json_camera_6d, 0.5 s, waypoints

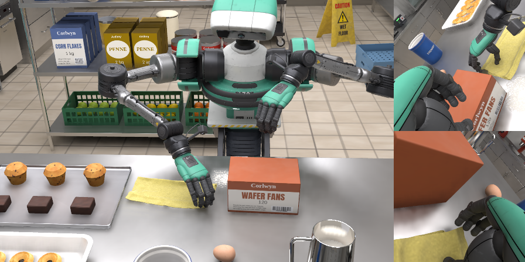R 15 197 1407, 13 93 34, 54 22 -81, 50, tips 15 16 124, 21 81 126, 4 81 126, -12 79 122, -28 81 110. L 210 -15 1411, -7 91 40, 73 -23 64, 26, tips 15 -26 124, 21 -67 125, 4 -68 125, -13 -68 122, -27 -70 109. Camera 872, -4 -88 -48
{"right": {"position": [0.015, 0.197, 1.407], "rotation": [0.830, -0.291, 0.476, 0.542, 0.221, -0.811], "gripper": 0.050, "thumb": [0.015, 0.016, 0.124], "index": [0.021, 0.081, 0.126], "middle": [0.004, 0.081, 0.126], "ring": [-0.012, 0.079, 0.122], "little": [-0.028, 0.081, 0.110]}, "left": {"position": [0.210, -0.015, 1.411], "rotation": [-0.680, -0.341, 0.650, 0.730, -0.229, 0.644], "gripper": 0.026, "thumb": [0.015, -0.026, 0.124], "index": [0.021, -0.067, 0.125], "middle": [0.004, -0.068, 0.125], "ring": [-0.013, -0.068, 0.122], "little": [-0.027, -0.070, 0.109]}}

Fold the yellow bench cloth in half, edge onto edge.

{"right": {"position": [0.018, 0.206, 1.405], "rotation": [0.829, -0.287, 0.480, 0.557, 0.343, -0.757], "gripper": 0.063, "thumb": [0.015, 0.004, 0.124], "index": [0.021, 0.081, 0.126], "middle": [0.004, 0.082, 0.126], "ring": [-0.012, 0.081, 0.121], "little": [-0.027, 0.084, 0.110]}, "left": {"position": [0.209, -0.015, 1.410], "rotation": [-0.680, -0.341, 0.649, 0.730, -0.229, 0.644], "gripper": 0.026, "thumb": [0.015, -0.026, 0.124], "index": [0.021, -0.068, 0.125], "middle": [0.004, -0.068, 0.125], "ring": [-0.013, -0.067, 0.121], "little": [-0.027, -0.070, 0.109]}}
